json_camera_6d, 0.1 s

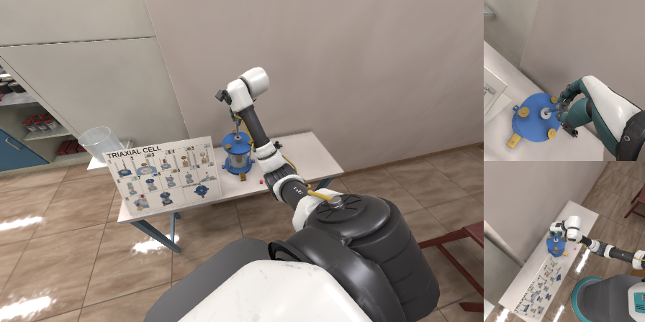R -20 -174 682, 0 64 77, -39 -71 58, 15, tips 16 29 124, 24 59 125, 6 60 125, -10 43 56, -22 42 51. Base. Head -35 50. Camera 714, 0 -64 -77
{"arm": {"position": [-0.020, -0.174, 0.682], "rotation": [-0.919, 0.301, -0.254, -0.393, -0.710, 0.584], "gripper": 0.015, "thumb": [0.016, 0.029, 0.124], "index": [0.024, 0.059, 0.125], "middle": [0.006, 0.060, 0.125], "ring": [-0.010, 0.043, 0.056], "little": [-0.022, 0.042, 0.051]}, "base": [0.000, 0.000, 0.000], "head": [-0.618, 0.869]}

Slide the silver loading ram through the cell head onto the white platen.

{"arm": {"position": [-0.020, -0.171, 0.684], "rotation": [-0.919, 0.298, -0.256, -0.393, -0.704, 0.591], "gripper": 0.001, "thumb": [0.017, 0.040, 0.121], "index": [0.023, 0.053, 0.123], "middle": [0.006, 0.054, 0.122], "ring": [-0.010, 0.042, 0.056], "little": [-0.021, 0.042, 0.051]}, "base": [0.000, 0.000, 0.000], "head": [-0.619, 0.869]}
